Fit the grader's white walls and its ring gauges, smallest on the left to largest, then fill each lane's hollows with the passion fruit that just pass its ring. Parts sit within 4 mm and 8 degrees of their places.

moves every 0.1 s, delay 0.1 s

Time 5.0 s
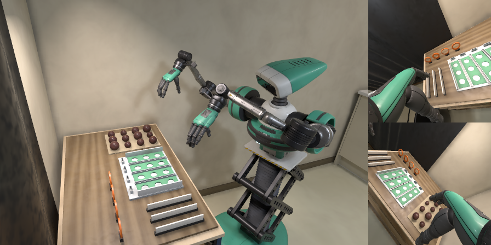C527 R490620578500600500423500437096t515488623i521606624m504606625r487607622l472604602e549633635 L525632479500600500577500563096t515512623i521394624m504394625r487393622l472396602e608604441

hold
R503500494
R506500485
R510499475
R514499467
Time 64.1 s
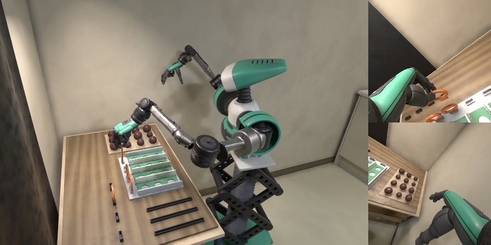C527 R491620629500600500401500489096t515488623i523606624m506606625r490540567l479539560e569629663 L438649491489599496593512536001t515462625i525448626m506445625r490457556l478458551e527624441

L495531531t505479492i496511496e489512520
L497536519e494515511
L499536510e498515504
L500529505
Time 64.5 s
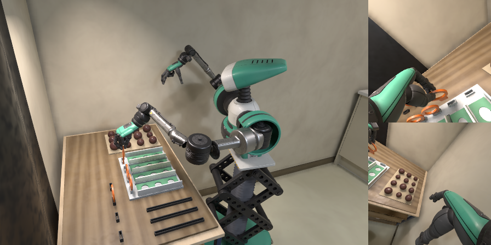C527 R491621629500600500401500489096t515488623i523606624m506606625r490540567l479539560e569629663 L436662504489599496593511536001t515462625i524448626m506445625r490457556l478458551e521628450

L500515502
L500505501
hold
hold
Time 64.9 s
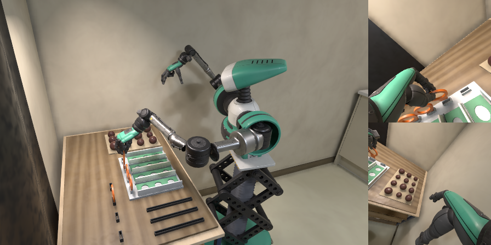C527 R491620629500600500401500489096t515488623i523606624m506606625r490540567l479539560e569629663 L436668505489599496593512536001t515462625i524448626m506446625r490457556l478458551e521631451

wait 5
L501499499
hold
hold
hold
L499502500502494497500
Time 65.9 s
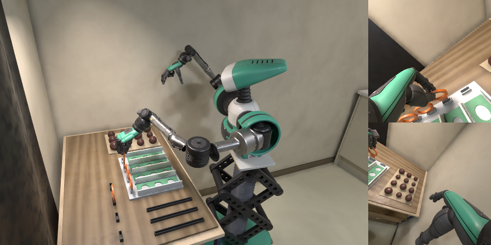C527 R491620629500600500401500489096t515488623i523606624m506606625r490540567l479539560e569629663 L436668504489599496593512536001t515462625i524448626m506446625r490457556l478458551e521631451

L499504500504489494500
L499503500503492495500
hold
hold
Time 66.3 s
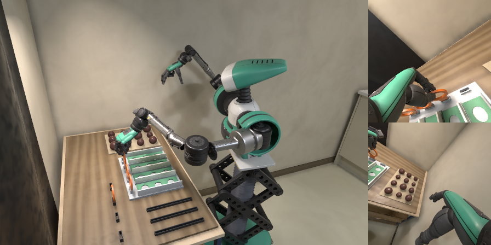C527 R491620629500600500401500489096t515488623i523606624m506606625r490540567l479539560e569629663 L436669504495600499589505546001t515462625i524448626m506446625r490457556l478458551e520632454

hold
L500502501496498501500
L499504502492496502500
L499503502494497502500
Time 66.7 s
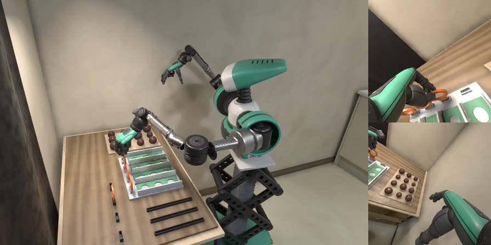C527 R491620629500600500401500489096t515488623i523606624m506606625r490540567l479539560e569629663 L436669504495600499588505546001t515462625i524448626m506446625r490457556l478458551e519632455

hold
Lt504478491i498510496m499507497
hold
hold
